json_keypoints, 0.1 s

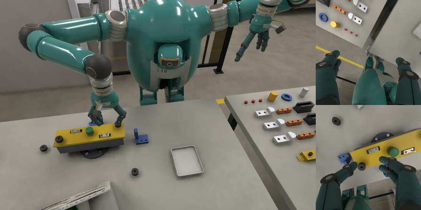R 422 -302 994, -1 -4 -100, -27 -96 4, 50, tips 0 -34 146, 12 33 146, -12 33 146. L 300 270 1151, 1 0 -100, 42 -91 1, 126, tips 0 75 145, 12 -74 147, -12 -74 147. Base. Camera 918 -227 1548, -70 15 -70, 19 98 2
{"right": {"points": [423.2, -296.6, 1113.5, 431.7, -267.9, 992.2, 413.1, -335.2, 995.1], "thumb": [0.0, -34.1, 145.6], "index": [11.5, 32.7, 146.4], "middle": [-11.5, 32.9, 146.5]}, "left": {"points": [299.2, 270.3, 1271.5, 331.0, 203.7, 1151.9, 269.6, 336.3, 1151.0], "thumb": [0.0, 75.1, 145.4], "index": [11.5, -74.0, 146.6], "middle": [-11.5, -74.0, 146.6]}, "base": [0.0, 0.0, 0.000]}

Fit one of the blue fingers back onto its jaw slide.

{"right": {"points": [422.1, -268.5, 1101.5, 415.5, -238.7, 980.3, 430.9, -306.7, 982.8], "thumb": [0.0, -34.4, 145.6], "index": [11.5, 32.9, 146.3], "middle": [-11.5, 33.1, 146.4]}, "left": {"points": [298.7, 270.6, 1271.9, 330.6, 204.0, 1152.4, 269.2, 336.6, 1151.4]}, "base": [0.0, -0.1, 0.000]}
